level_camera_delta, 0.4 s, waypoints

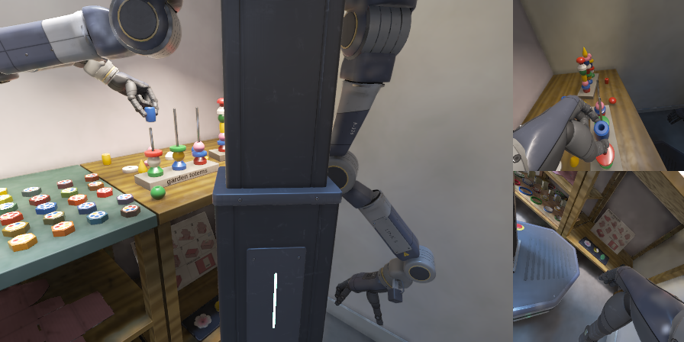R 300 625 599, 0 100 0, -80 0 60, 96, tips 15 -12 123, 21 106 124, 4 106 125, -13 107 122, -28 104 102. L -328 99 842, 46 85 -25, -48 0 -87, 16, tips 14 -24 124, 15 -65 125, 7 -45 62, -10 -43 56, -22 -42 51. Base. Camera 1172, 0 32 95, 100 -1 0

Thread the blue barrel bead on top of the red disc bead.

R500500500 L499503491500504500485t501486497i502514496m500500500r500500500l500500500
